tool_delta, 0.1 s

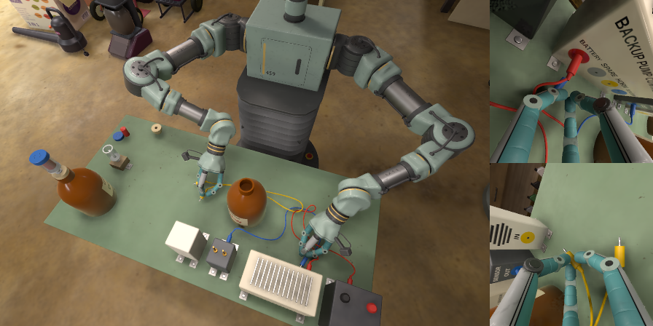R -165 804 354, -31 71 -64, 31 71 64, 9, tips 0 -10 145, 13 6 146, -12 5 146. L 158 809 155, -49 73 -47, -53 -68 -51, 3, tips 0 6 148, 13 -8 147, -4 -5 149. Base. Camera 850, -3 86 50, 100 3 0

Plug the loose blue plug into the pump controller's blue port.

R500500500500500500491t500501500i496499498m504500499 L502499500501500500514t500512499i502499500m488496498 B500500500
